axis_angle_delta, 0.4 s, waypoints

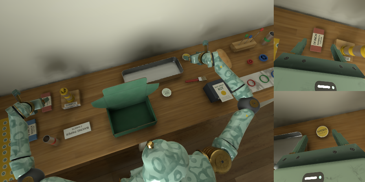R 736 -447 91, 72 2 -70, 3 -100 1, 83. L 704 516 105, 60 -4 -80, -3 -100 2, 82. Base. Camera 204 109 962, 41 -14 -90, -31 -95 0

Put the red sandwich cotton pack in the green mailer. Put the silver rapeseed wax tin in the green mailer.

right position: 2.5 -0.7 -4.9; rotation: -0.63 -0.76 -0.14 0.4
left position: 3.9 0.3 -5.1; rotation: 0.11 0.67 0.73 2.7
base: 0.0 0.0 0.0
